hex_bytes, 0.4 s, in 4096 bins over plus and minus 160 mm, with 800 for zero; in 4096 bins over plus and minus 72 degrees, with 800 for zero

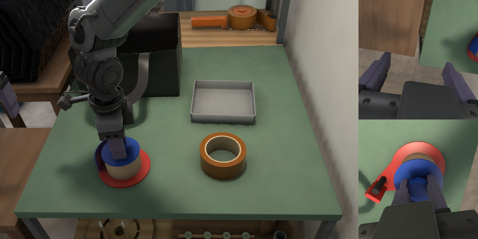R -166 546 502, 0 100 0, 10 0 -99, 32. L -414 425 508, 0 100 0, 100 0 -4, 94. Camera 1397, -4 68 73, 100 6 0

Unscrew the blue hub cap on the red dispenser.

7F37F37EB8018003DAFFF7FF800800800800800000
